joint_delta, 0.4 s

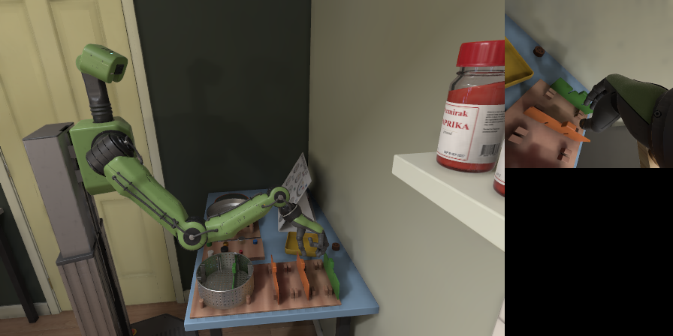R joints 34 23 78 -80 7, 623 -405 124, -10 -24 -97, 94 -34 -1, 29, tips 15 25 125, 23 69 126, 6 69 126, -10 40 66. Torso joints 761. Base. Camera 202 -1084 720, 30 89 -35, 94 -34 -5

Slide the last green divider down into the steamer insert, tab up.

R609488301608457499t500500500i500500500m500500500r500500500 B500500500
